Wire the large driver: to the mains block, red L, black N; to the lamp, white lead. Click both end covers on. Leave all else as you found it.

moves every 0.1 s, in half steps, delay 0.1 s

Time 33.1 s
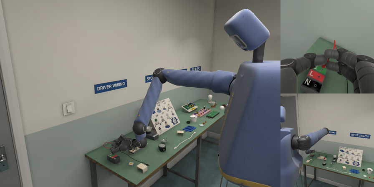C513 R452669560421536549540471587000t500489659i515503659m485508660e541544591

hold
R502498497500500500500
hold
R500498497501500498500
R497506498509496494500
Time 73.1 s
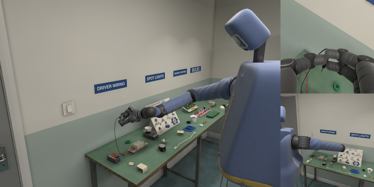C513 R466619574420535549535461585000t500489659i515504659m485508660e613593628

R508456516
R508458519e534568475
R507456520e527570470
R508456523e520576463
R509456524e513590450
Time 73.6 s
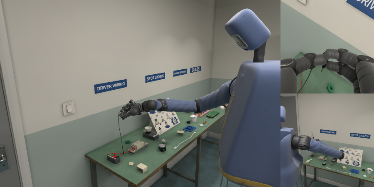C513 R468609579420535549535461585000t500489659i515504659m485508660e622615621

R508452529e502596434
R509448534e487600420
R508448536e474592415
R507454530e467568428
R504472515e481528468
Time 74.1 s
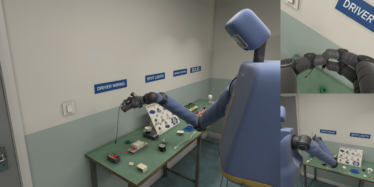C513 R470598588419535548534461586000t500489659i515504659m485508660e620646597

Rt500503498i500499500
hold
hold
R502494497
hold
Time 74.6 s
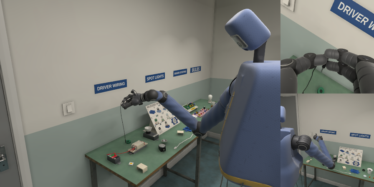C513 R470595591420534549535461585000t500489659i515503659m485508660e617649592

hold
hold
hold
hold
hold
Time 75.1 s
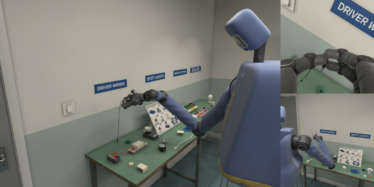C513 R470595591420534549535461585000t500489658i515503659m485508660e617650592

hold
hold
hold
hold
hold
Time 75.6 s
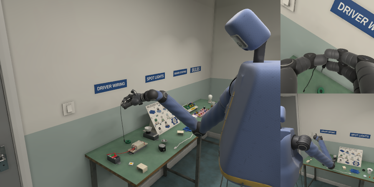C513 R470595591420534549535461585000t500489658i515503659m485508660e617650592

hold
hold
hold
hold
hold
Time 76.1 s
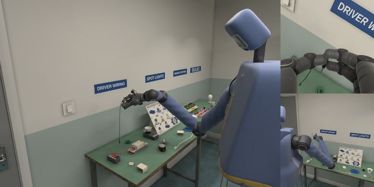C513 R470595591420534549535461585000t500489659i515503659m485508660e617650592

hold
hold
hold
hold
hold
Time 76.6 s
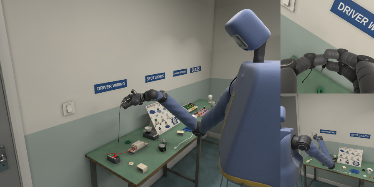C513 R470595591420534549535461585000t500489659i515503659m485508660e617650592

hold
hold
hold
hold
hold
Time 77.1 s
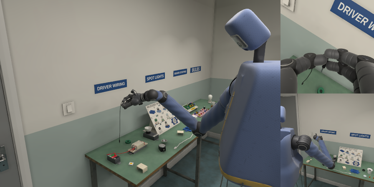C513 R470595591420534549535461585000t500489658i515503659m485508660e617650592

hold
hold
hold
hold
hold
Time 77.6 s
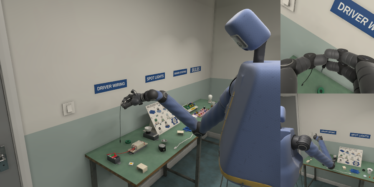C513 R470595591420534549535461585000t500489659i515503659m485508660e617650592

hold
hold
hold
hold
hold
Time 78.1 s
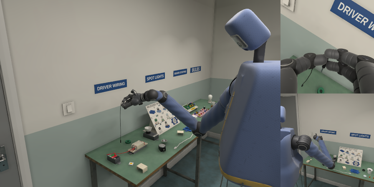C513 R470595591420534549535461585000t500489658i515503659m485508660e617650592

hold
hold
hold
hold
hold
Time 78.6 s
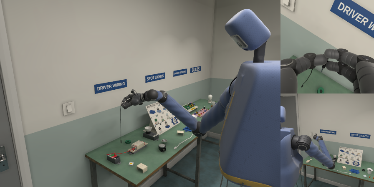C513 R470595591420534549535461585000t500489659i515503659m485508660e617650592

hold
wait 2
R502512511
R503526530
R504532538
R504534538e562454554
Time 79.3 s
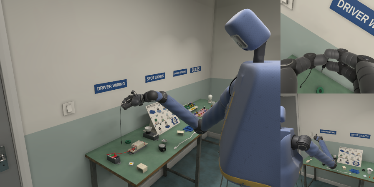C513 R470597594420534549536461585000t500489658i515503659m485508660e622645598

R502532537e558458546
R500532533
R488544513
R474554495
R462560477e495470524
